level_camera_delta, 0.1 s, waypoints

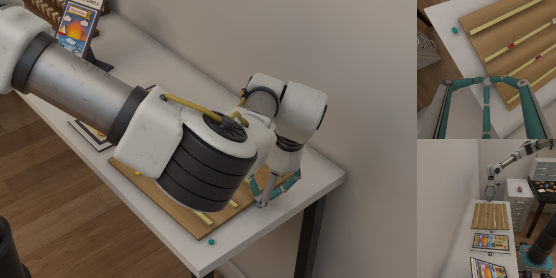R 113 891 861, -16 96 22, 29 -16 94, 19, tips 0 -16 199, 13 8 199, -14 9 200. Base. Camera 925, 0 65 76, 100 0 0

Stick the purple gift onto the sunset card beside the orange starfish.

R486501496514501511498t500502500i499500501m502499500 B500500500
